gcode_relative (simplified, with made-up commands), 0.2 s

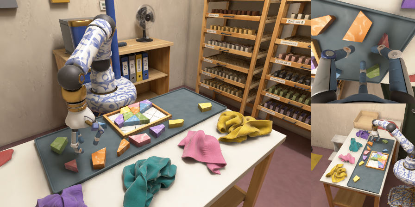R 531 -279 69, -1 0 -100, -33 -94 0, 46, tips 0 -31 146, 26 15 146, -27 15 146. Base. Camera 1124 -415 531, -70 53 -48, 60 80 -1

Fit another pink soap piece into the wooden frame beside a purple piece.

G91 G1 X11.7 Y-38.4 Z-7.3 A0.0 B-0.2 C-2.1 S45.7
